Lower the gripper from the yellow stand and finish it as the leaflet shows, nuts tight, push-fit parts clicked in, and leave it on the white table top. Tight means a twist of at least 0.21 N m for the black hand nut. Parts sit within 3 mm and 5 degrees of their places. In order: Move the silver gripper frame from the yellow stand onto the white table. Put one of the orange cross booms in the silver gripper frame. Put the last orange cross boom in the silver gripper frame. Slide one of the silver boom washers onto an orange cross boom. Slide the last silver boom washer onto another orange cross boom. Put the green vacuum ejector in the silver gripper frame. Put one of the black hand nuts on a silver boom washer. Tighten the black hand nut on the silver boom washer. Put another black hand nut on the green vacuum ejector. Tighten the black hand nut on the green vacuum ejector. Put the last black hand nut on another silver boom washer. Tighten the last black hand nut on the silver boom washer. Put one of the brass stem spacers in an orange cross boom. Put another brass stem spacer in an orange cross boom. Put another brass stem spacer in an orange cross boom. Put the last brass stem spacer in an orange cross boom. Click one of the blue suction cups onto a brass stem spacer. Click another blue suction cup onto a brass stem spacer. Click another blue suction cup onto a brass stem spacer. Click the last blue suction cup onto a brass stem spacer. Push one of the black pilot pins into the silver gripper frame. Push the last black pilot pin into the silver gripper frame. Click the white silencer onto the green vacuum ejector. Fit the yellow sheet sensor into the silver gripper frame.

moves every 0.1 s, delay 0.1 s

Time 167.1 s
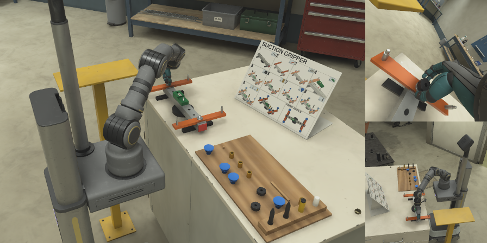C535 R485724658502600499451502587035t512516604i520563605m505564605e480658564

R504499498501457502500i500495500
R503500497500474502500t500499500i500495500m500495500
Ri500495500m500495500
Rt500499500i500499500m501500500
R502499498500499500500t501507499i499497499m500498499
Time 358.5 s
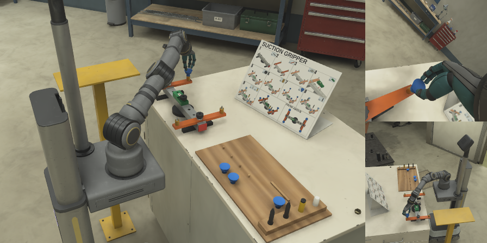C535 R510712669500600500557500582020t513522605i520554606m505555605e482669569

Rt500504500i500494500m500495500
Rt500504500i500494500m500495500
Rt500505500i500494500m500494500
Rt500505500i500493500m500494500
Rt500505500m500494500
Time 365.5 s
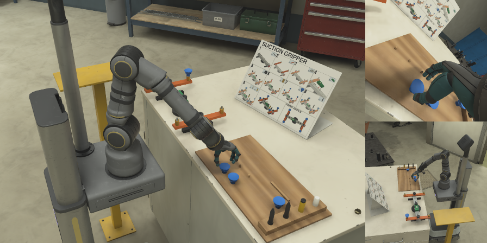C535 R541729517500600500593500537046t513510604i520568605m505569605e461630515

R500517500
R501516500
R501511500
hold
hold
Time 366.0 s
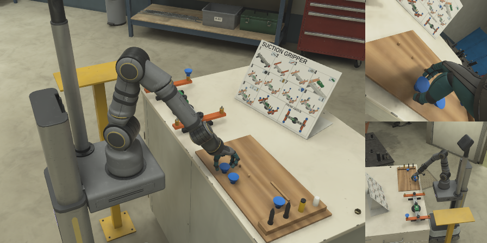C535 R541735517500600500593500537046t513510604i520568605m505569605e466631514

Rt500503500i500497500m500497500
Rt500506500i500495500m500495500
Rm500495500
Rt500505500i500495500m500495500
Rt500504500i500496500m500495500
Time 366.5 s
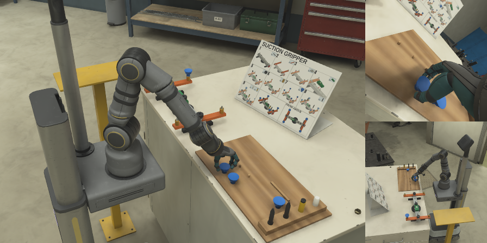C535 R541735517500600500593500537036t513515604i520564605m505564605e466631514

Rt500504500i500496500m500495500
Rt500504500i500496500m500495500
Rt500499500i500496500m501500500
Rt500503499i499500500m500499499
Rt500509498i499499499m500496498
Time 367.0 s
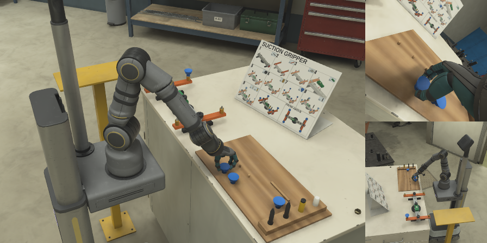C535 R541735517500600500593500537030t513516605i520559605m506560605e466631514

Rt501514497i499496499m499494498
Rt501514497i500494499m500494498
Rm500493498
Ri499494499
hold
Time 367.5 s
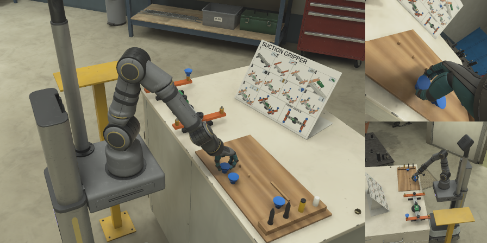C535 R541735517500600500593500537027t513520604i520559605m505559605e466631514

hold
R500487501500499500500
R501473505500498500500
R501457516500493500500
R501450528500488500500
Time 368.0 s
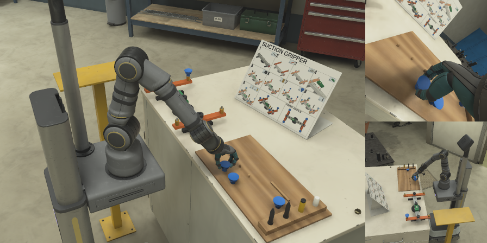C535 R541730518501600500592499538027t513520604i520559605m505559605e460630516

R500451540500483501500
R500457549500481501500
R500471558500481501500
R501483565500481500500
R500494569501481500500
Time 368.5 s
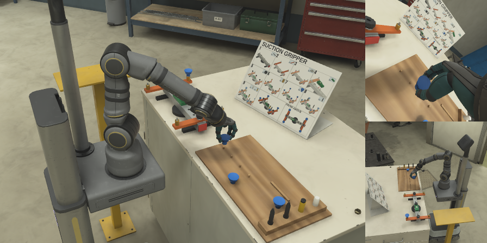C535 R541712537500600499580500560027t513520604i520559605m505559605e453629519

R499498570501481500500
R494499570501481500500
R489499569501481500500
R480499566501480500500
R473498563501480500500
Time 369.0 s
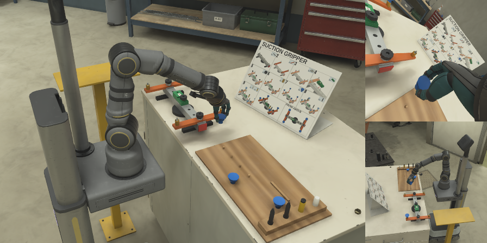C535 R538711568500600500560500580027t513520604i520559605m505559605e459630521

R465497559500481500500
R459497556500481500500
R454497552500481500500
R452497550501481500500
R450496548501482500500
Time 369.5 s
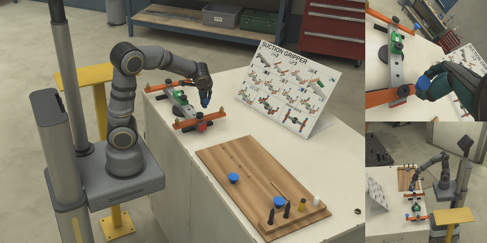C535 R521710592500600499534501594027t513520604i520559605m505559605e459630523

R450496547501482501500
R450497547500482501500
R450497547500482501500
R450497548500482500500e517505511
R449496548501481500500
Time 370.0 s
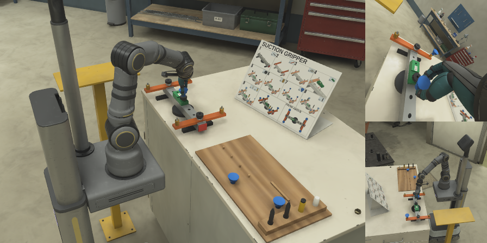C535 R499709613500600499508501600027t513520604i520559605m505559605e462631527

R450496548501481500500
R449496548501482501500
R449496547501482501500
R450496546501482501500
R454497543501483500500
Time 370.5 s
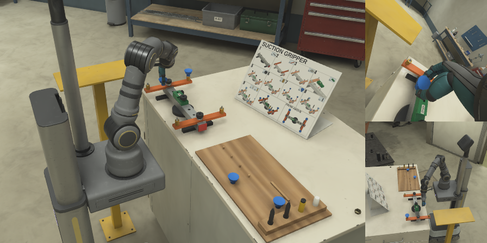C535 R477707634500600499480501598027t513520604i520559605m505559605e471636538

R460499538501486500500
R472505527501490500500
R483511516501494500500
R493510507501497500500
hold
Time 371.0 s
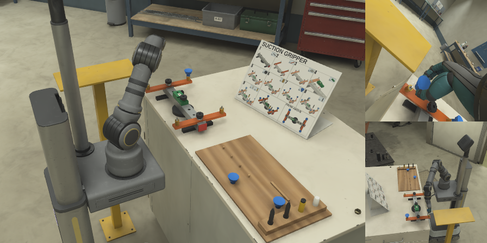C535 R463709647500600500463500593027t513520604i520559605m505559605e473641549

hold
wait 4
R501499498
hold
R501499498
hold
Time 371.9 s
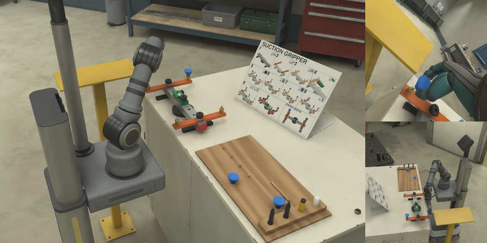C535 R462710647500600500463500593027t513520604i520559605m505559605e473642549

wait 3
R501499499
hold
hold
R502504499499500502500
R502508499498500504500
R502511499498500504500
R502510499499500503500
R501509499499500502500
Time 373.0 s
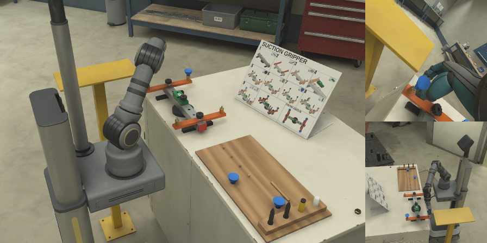C535 R463713647497600498463500593027t513520604i520559605m505559605e475643550

R501507499
R501507500t500512498i500494499m499494499
R501507499
hold
hold
